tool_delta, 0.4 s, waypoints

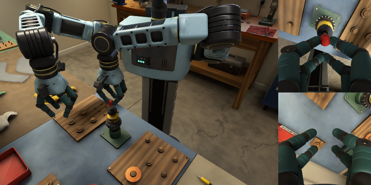R -250 389 413, 0 100 0, 100 0 -5, 27, tips 19 -21 131, 19 21 131, -19 21 131, -19 -21 131. L -95 414 497, 0 100 0, -94 0 34, 11, tips 19 14 130, 19 -13 130, -19 -6 130, -19 4 130. Base. Camera 1467, 0 61 79, 100 0 0

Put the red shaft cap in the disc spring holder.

R507514503501501502501t500500499i500500500m500500500r500500500 L517451508500500488489t500477488i500536476m500534474r500467473 B500500500
